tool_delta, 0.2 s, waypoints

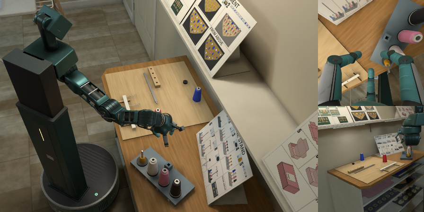R 76 1237 929, 14 98 10, -78 18 -60, 54, tips 0 -35 153, 31 18 153, -30 17 152. Base. Camera 1440, 3 74 67, 100 -4 0

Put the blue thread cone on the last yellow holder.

R482446501501501506499t500501500i500500500m500500500
